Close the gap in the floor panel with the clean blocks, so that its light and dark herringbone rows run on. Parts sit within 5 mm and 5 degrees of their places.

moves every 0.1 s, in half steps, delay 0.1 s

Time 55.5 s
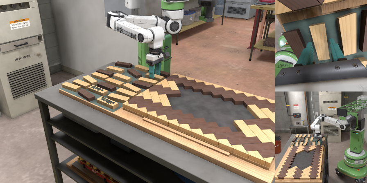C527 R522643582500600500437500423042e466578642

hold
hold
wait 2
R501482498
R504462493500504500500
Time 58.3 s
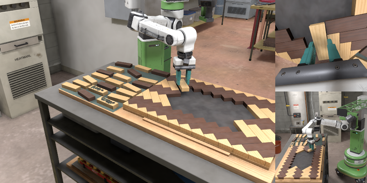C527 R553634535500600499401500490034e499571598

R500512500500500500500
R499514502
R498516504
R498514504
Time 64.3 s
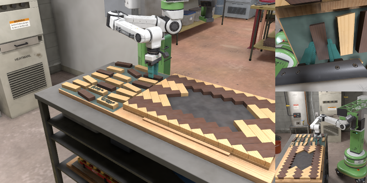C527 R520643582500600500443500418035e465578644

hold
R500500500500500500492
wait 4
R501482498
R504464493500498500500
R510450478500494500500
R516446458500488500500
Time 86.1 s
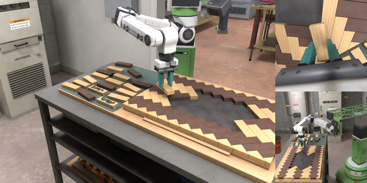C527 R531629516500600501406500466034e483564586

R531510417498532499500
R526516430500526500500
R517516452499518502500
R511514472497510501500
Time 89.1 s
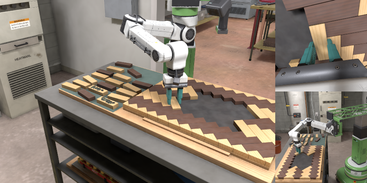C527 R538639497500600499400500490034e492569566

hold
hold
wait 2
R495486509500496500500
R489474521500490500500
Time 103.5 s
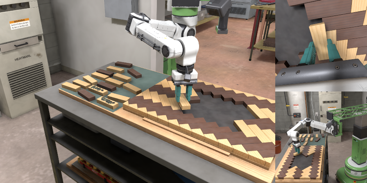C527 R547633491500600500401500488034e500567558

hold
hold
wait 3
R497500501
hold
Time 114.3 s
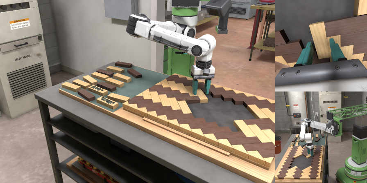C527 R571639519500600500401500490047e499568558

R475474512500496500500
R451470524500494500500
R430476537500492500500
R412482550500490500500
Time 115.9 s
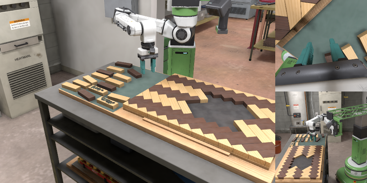C527 R510632570500600500408500460047e476573642

R436510597502488501500
R446514591502488501500
R454518582502490501500
R468520560502492501500
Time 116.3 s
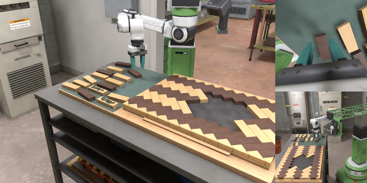C527 R497634590500600499412500452047e486580669

R477516538
R491510518500498500500
R496502507
R500500500
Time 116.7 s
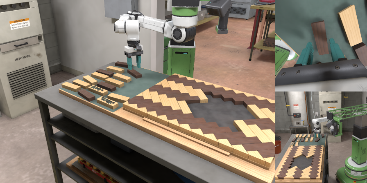C527 R493637597500600500413500450047e493584679

hold
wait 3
R501500498
hold
hold
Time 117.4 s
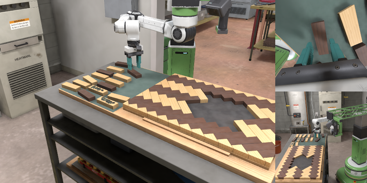C527 R493637597500600500413500450047e493584679

hold
R500514500
R500530500
R500530500
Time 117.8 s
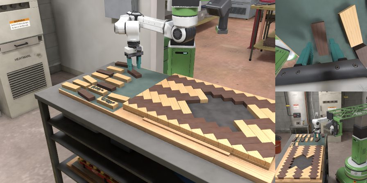C527 R493639596500600500413500450047e493584679

R500520500
R500510500
hold
hold
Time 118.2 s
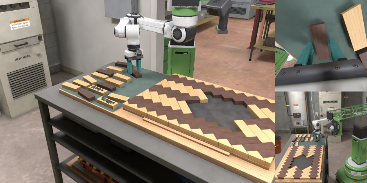C527 R493643596500600500413500450047e492587679

R500500500500500500480
hold
hold
hold
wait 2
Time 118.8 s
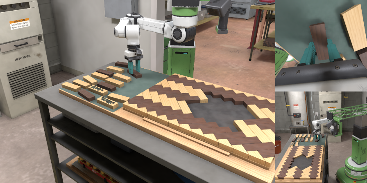C527 R493643596500600500413500450035e492587679

hold
R500500500500500500491
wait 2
R501482498
R504464493500498500500
R514450478502492501500
R525448461500488500500
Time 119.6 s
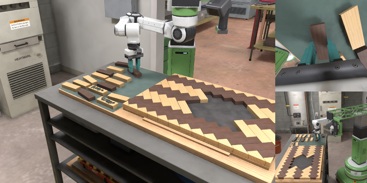C527 R494640596500600500414500449034e492585678

R539456439500480500500
R550468424500476500500
R558480413500472500500
R562490411500470500500
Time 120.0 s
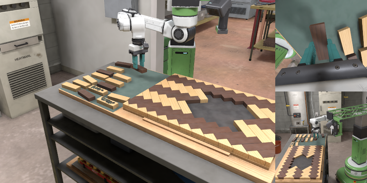C527 R501631584500600500421500439034e484578665

R563496409498468499500
R563496409498470499500
R563496409500470500500
R565496408500470500500
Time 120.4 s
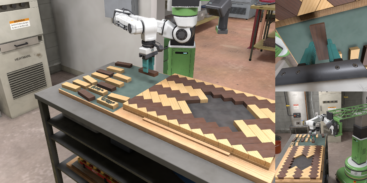C527 R514629566500600500436500423034e475574638

R567498409498470499500
R566500411498468499500
R565500412500468500500
R566500411500470500500
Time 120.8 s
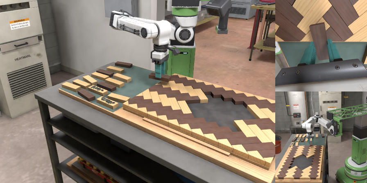C527 R528629547500600500455500411034e474572609

R568500412498470499500
R568502412498470499500
R567502413498470499500
R569504414500470500500
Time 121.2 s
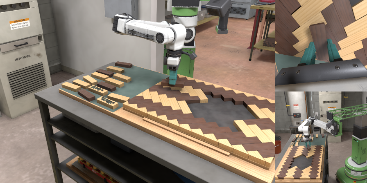C527 R542629528500600500475500403034e481572584

R570504415500468500500
R570504415498470499500
R562510427498474499500
R551514439497478501500
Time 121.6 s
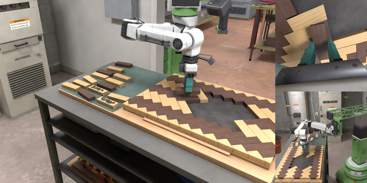C527 R557630511500600501497501400034e493574563

R534516457497484501500
R521514473498490499500
R509510487
hold
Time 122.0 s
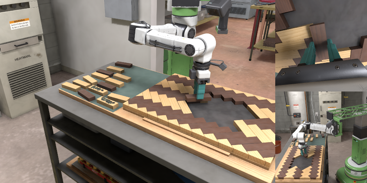C527 R565633501500600500510500400034e501576553

hold
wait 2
R500502500
R498506499
R498512499
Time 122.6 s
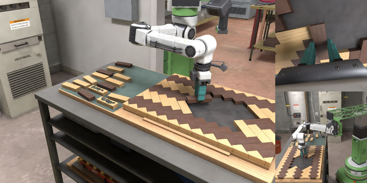C527 R566634500500600500510500401034e502577553

R499516502
R498516504
R496514503
R496510503
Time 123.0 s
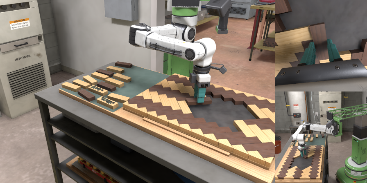C527 R565637500500600500510500401034e501578553

R499506502500500500512
hold
hold
hold
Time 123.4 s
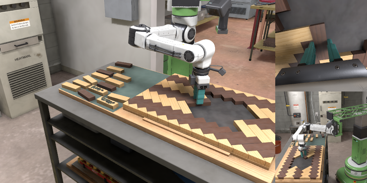C527 R565639501500600500510500401034e501579553

hold
hold
hold
hold
hold
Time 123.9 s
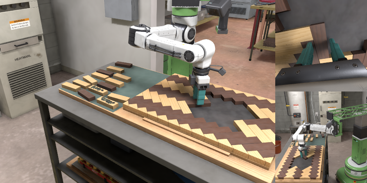C527 R565639501500600500510500401046e501579553

hold
R489486503500502500500
R477474506500504500500
R450470512500510500500
R431476518501514498500
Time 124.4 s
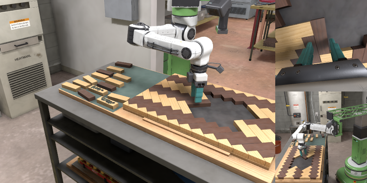C527 R561635501500600500508500400046e500578555

R411482522501518498500
R401486524500520500500
R394490525499522502500
R393492526500522500500
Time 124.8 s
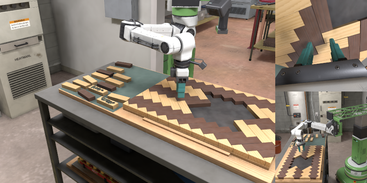C527 R543632506501600500495500400046e490576567

R395494527502522501500
R395496526502522501500
R396498524500522500500
R394502525500522500500
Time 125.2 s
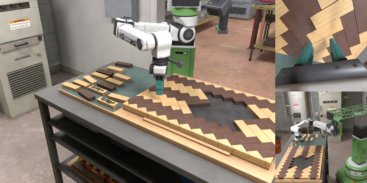C527 R521631511501600500479500402046e481575581

R395504526499522502500
R395506526501520503500
R395508526502520501500
R395510526500522500500
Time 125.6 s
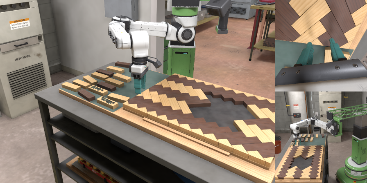C527 R499632516500600500464500407046e476576594

R404514523500520500500
R417518519499518502500
R441520513499512502500
R460516510500508500500
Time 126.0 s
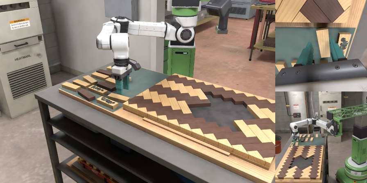C527 R480635520500600500452500412046e474578602

R482510504
hold
hold
hold
R500514500499500502500e498514499
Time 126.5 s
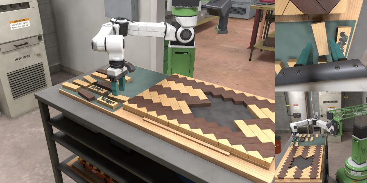C527 R476637521501600500450500414046e474580603

R498528499499502502500
R498530499
R500520500
R502510501
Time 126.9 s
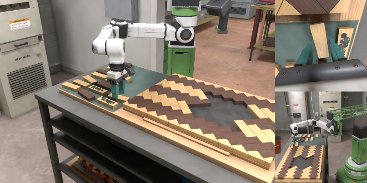C527 R476642521500600500449500414046e473583604

hold
hold
R500500500500500500480
hold
hold
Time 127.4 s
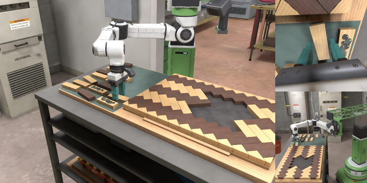C527 R476643521500600500449500414046e473584604

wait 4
R500500500500500500491
hold
hold
R500484500
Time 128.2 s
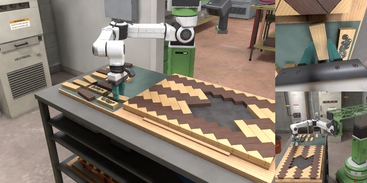C527 R476643521500600500449500414034e473584603

R500466500
R509450496500502500500
R524446490502508501500
R548454478502516501500
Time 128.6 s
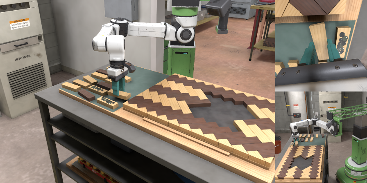C527 R477636520500600500448500415034e474581603

R570466467500522500500
R586480458500528500500
R595490454498530499500
R599494451498532499500
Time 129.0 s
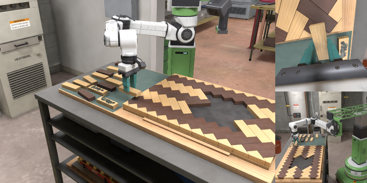C527 R492630513499600500434500425034e476575596

R598496453500532500500
R601496452500532500500
R601498452500532500500
R600498454498532499500
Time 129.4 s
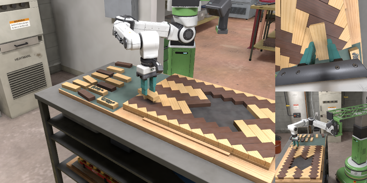C527 R513629503499600500419499442034e482573582

R598500453498532499500
R598502453500534500500
R599504451500534500500
R601504452500532500500
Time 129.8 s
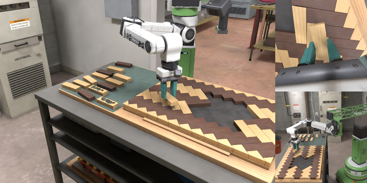C527 R534630493499600500407499463034e491572567

R597504455498530499500
R585508460498528499500
R571514465498524499500
R550518475500516500500
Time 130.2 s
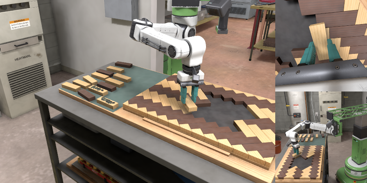C527 R553631484500600500401500483034e503572553

R531516485500510500500
R514508496
R504502500
hold
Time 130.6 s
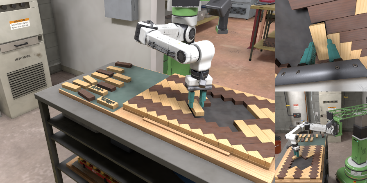C527 R558634482500600500401500490034e509574548

hold
R498504499500502500500
R496508498
R496514498
R498516499
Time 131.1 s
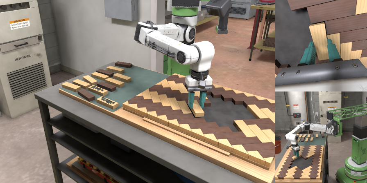C527 R558635482500600500400500490034e509574548

R498516499
R497512501
R497508501
R500504500500500500512
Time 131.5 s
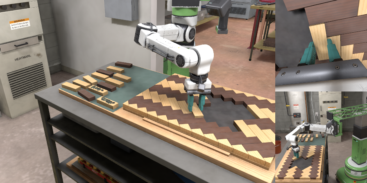C527 R558638481500600500400500490034e508576547

R500502500
hold
hold
hold
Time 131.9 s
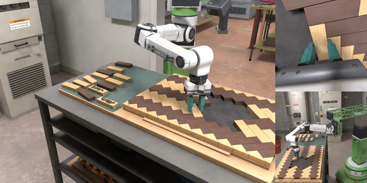C527 R558639481500600500400500490038e508576547

hold
hold
hold
R491486509500498500500
R481474519500496500500
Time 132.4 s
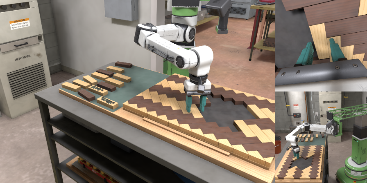C527 R557639481500600500400500490046e508576547

R460470537500490500500
R444478554500484500500
R426482569500482500500
R420486577501480498500
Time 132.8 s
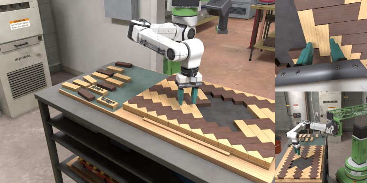C527 R548634490500600500402499482046e501573555

R415490582501478498500
R415492582500478500500
R415492582502478501500e443504597
R415494582502478501500
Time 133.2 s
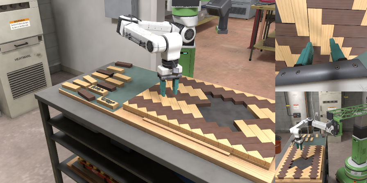C527 R530632507500600499406500467046e487571573

R415496582502480501500
R415496582500480500500
R415498582501478498500
R414502581500478500500
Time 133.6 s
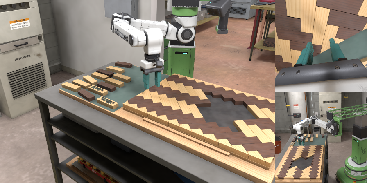C527 R513631523500600499412500453046e477573595

R416504580502478501500
R415504582502478501500
R415504582502478501500
R415506582500480500500
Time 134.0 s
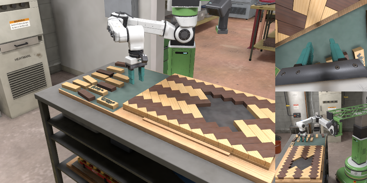C527 R495632540500600500421500439046e473575617

R416508580500480500500
R416510580500478500500
R422514574502480501500
R432516563502482501500
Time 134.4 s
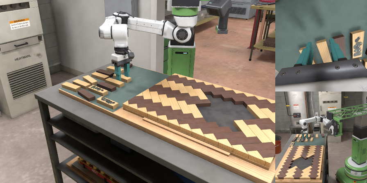C527 R477633557500600499431500428046e474578637

R452518547502488501500
R470516531500492500500
R485510515
hold
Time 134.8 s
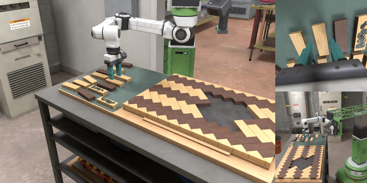C527 R468637565500600500437500423046e476581647

hold
hold
R498516499
R498530499
R498530499
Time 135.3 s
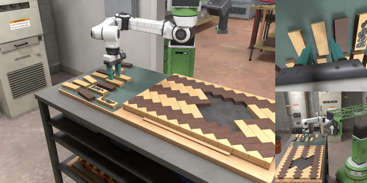C527 R467638566500600500437500423046e476582648

R500520500
R500510500
hold
R500500500
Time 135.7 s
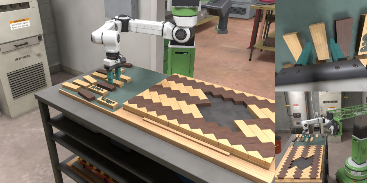C527 R467643565500600500437500423046e476585648

R500500500500500500480
hold
hold
hold
hold
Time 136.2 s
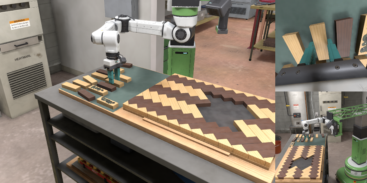C527 R467643565500600500437500423035e476585648

hold
R500500500500500500491
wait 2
R503482499
R508464498500502500500
R525450488500506500500
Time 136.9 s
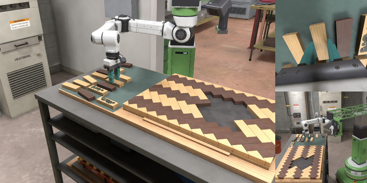C527 R467642565500600500437500423034e476584648

R544446478500508500500
R568454466500512500500
R586468458500516500500
R601482452500520500500
